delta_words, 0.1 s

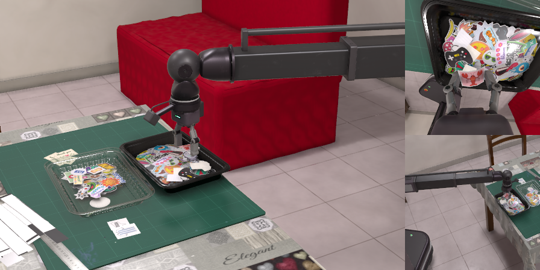R -49 649 1318, -1 100 0, -66 -1 75, 44. Camera 716, -1 42 91, 100 2 0

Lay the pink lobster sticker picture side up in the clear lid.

R left 9 near 6 cw 2
